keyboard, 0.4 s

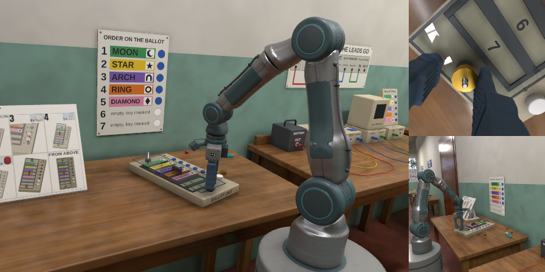R 72 487 1121, 2 100 7, 11 -8 99, 39. Base. Camera 551, 3 28 96, 100 -10 0

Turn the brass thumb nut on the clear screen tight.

> a3 w4 q9
